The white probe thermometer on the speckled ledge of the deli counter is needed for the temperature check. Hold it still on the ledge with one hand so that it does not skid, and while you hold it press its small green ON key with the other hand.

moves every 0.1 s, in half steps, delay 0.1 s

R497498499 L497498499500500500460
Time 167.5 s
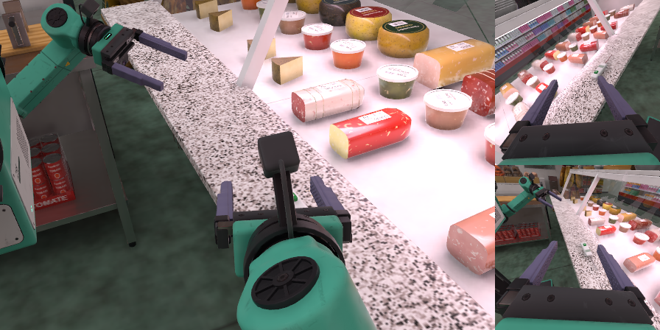C534 R502577352494529596600504505080e443594284 L462588462589531466457527414080e359610450

R502508511497498499500 L504504492499498503460
R506524527492496498500 L517514482498494508460
R514538546485494496500 L531524470497488514460
R522550562481490493500 L542532458496484519460
R525552567478490493500 L543534452496482522500
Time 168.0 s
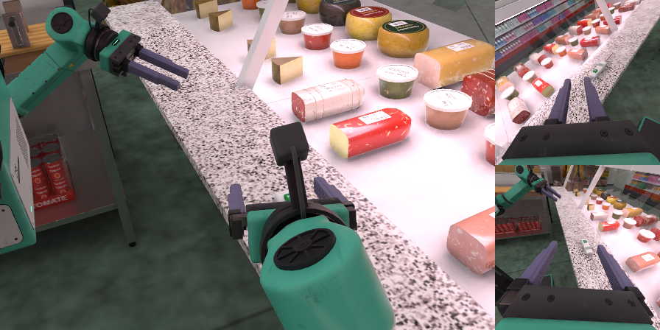C534 R504583360491537593600503509080e446591283 L467592457588538471461522410012e359610452

R525550567479490494500 L542532451496482522500
R525550563479492494500e559472521 L539530450497484521500
R527550562478492493500e560508544 L539530450497484521500e561488556
R528550568480492492500 L539532450496482522500e583494548
R528556575478490493500 L542534448495480525500e604504534
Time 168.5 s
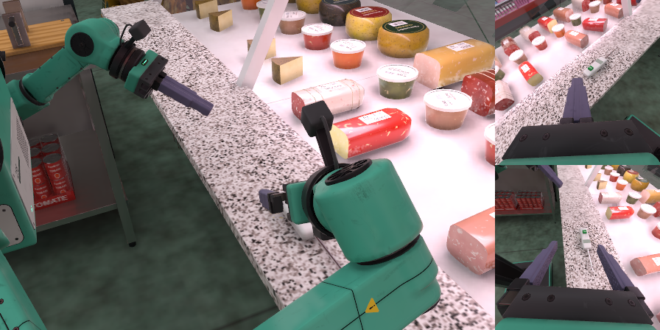C534 R511597376484553583598501518080e462583288 L478601444583554482471513405000e368605465

R528562578476488492500 L547538447495480525500e621514506
R524568575475488491500 L550540445495480525500e624522480
R519572572475490491500 L548542446496480527500e620520464
R512572562476490492500 L547542455497482524500e601514457
R504570550478490493500 L542542465496484522500e581502466
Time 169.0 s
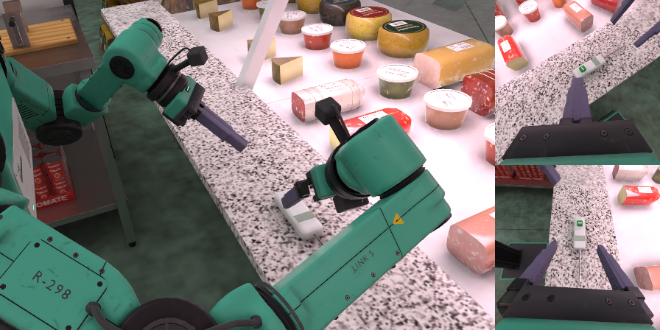C534 R519617399479573565595500531080e478588310 L494613429568573495490503401000e398609465

R499558534483494492500 L531536477497488517500e558488486
R496542522488496493500 L521526488498490511500e537482502
R493520512493498497500 L509514496499494506500e521488503
R495506503 Le508496502
hold
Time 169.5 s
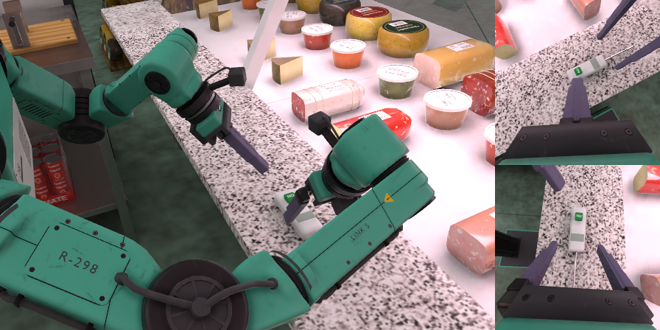C534 R519629405479581554593500536080e481589321 L501621425559580500499500400000e412608461

hold
hold
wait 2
R496496501
hold
hold
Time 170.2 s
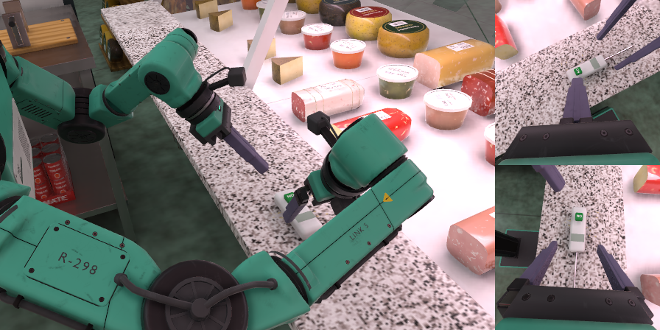C534 R519629406479581555593500536080e481589321 L501621425559580500499500400000e412608462

hold
R494516506
R492534513
R492542517
R491544518
R492534513
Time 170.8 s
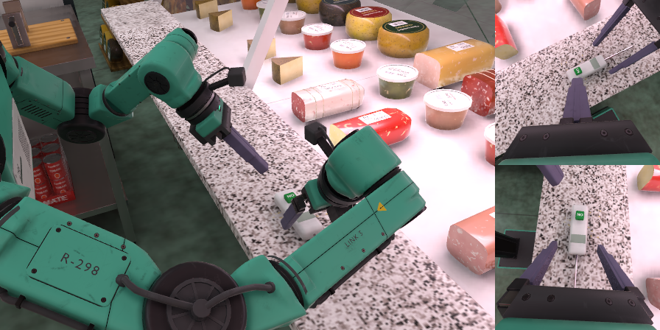C534 R518634407479581554593500536080e480592323 L501621425559580500499500400000e412608462

R494522509
hold
L497498499
R497498499
hold
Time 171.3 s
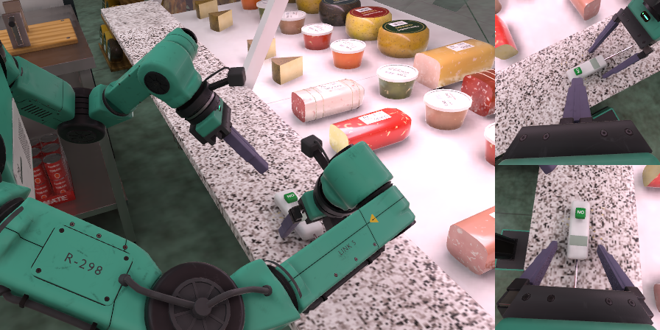C534 R517641410479581555593500536080e480593325 L500621425560580500499500400000e412608462

R497498499500500500460 L500500500
R498498501500500500460 L510510501
R498498501500500500460 L523520499
R498498501500500500460 L533526500
R499498498502500499490 L538530499500500500500
R499498498502500499490 L537530497
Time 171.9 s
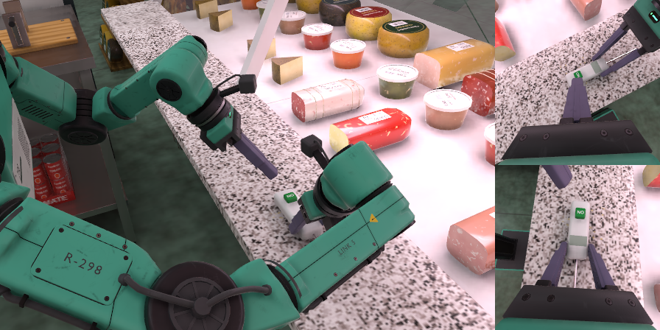C534 R517641410479581555593500536042e480593325 L505625425559581500499500400000e414608460

R497500499500500500490 L529528497500502500500e513494494
L518522498e509490503
L508516502e504492507
L501508502
hold
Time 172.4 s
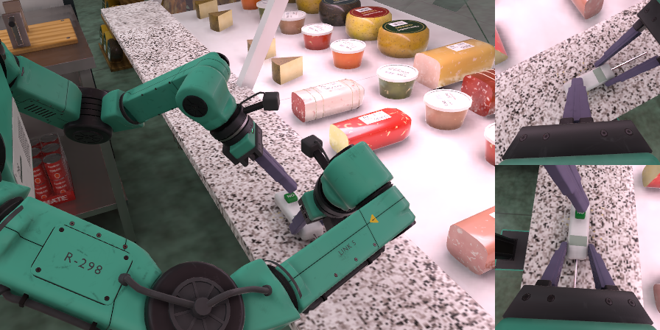C534 R517641410479581555593500536041e479593325 L513633425559581499498500400000e417606459

hold
hold
L500506500
L500512500
L500512500
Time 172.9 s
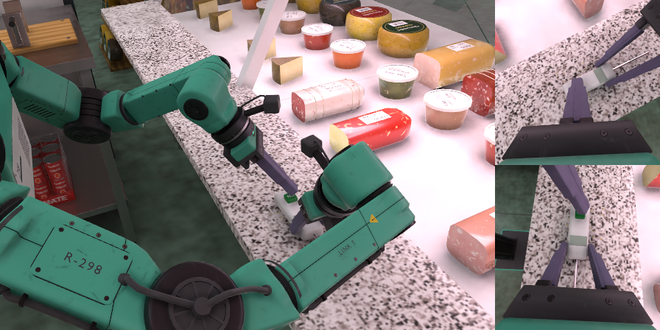C534 R517641410479581555593500536041e480593325 L513634425559581499498500400000e417607459

L497512499
L497508499
L497500499
L496486501
L493468500
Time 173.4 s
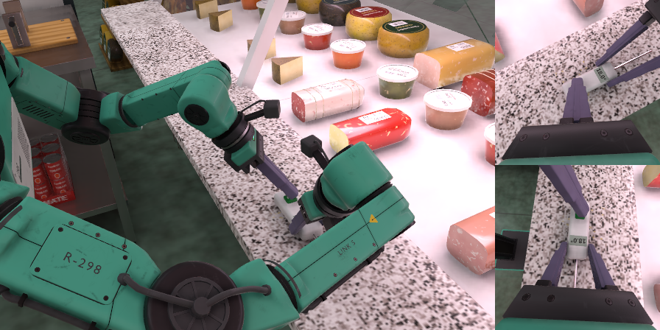C534 R517641410479581555593500536041e479593325 L513635425559581499498500400000e416607459

L486454500
L478450500
L484466501
hold
hold
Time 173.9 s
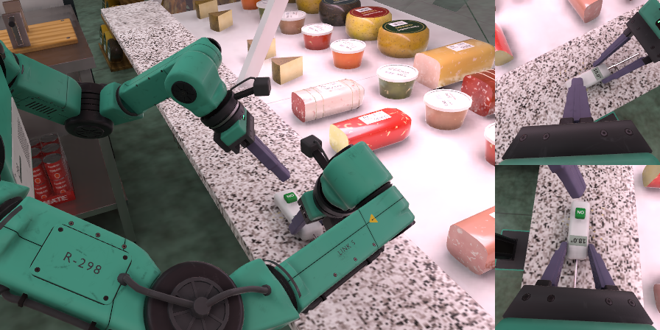C534 R517641410479581555593500536041e479593325 L510626425559581499498500400000e417605461

hold
hold
hold
R498500501500500500539 L486476500500500500540
L474452501500500500540
L467440500500500500540
